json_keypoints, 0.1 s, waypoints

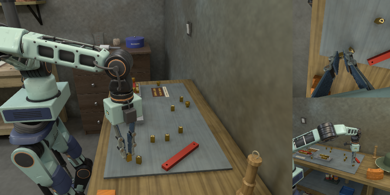R 421 -393 74, 0 0 -100, 88 47 0, 15. Base. Camera 460 -929 517, 5 90 -44, 100 -7 -3
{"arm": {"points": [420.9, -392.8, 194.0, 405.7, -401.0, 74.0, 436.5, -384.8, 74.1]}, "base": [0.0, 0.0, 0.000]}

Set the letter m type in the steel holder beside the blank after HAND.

{"arm": {"points": [421.4, -371.1, 208.4, 408.3, -377.9, 88.5, 433.6, -363.8, 88.4]}, "base": [0.1, 0.4, 0.000]}
